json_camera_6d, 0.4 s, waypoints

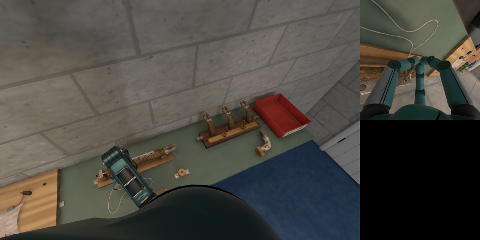R -285 281 738, -50 65 58, -77 -2 -64, 4, tips 0 -12 154, 9 5 153, -8 5 152. Base. Head 17 54. Camera 860, 0 -59 -81
{"arm": {"position": [-0.285, 0.281, 0.738], "rotation": [0.404, 0.762, -0.507, -0.768, -0.019, -0.640], "gripper": 0.004, "thumb": [0.000, -0.012, 0.154], "index": [0.009, 0.005, 0.153], "middle": [-0.008, 0.005, 0.152]}, "base": [0.000, 0.000, 0.000], "head": [0.300, 0.940]}

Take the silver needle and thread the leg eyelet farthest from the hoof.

{"arm": {"position": [-0.292, 0.268, 0.747], "rotation": [0.404, 0.757, -0.514, -0.768, -0.025, -0.640], "gripper": 0.000, "thumb": [0.000, -0.005, 0.151], "index": [0.008, 0.005, 0.152], "middle": [-0.007, 0.004, 0.152]}, "base": [0.000, 0.000, 0.000], "head": [0.300, 0.940]}
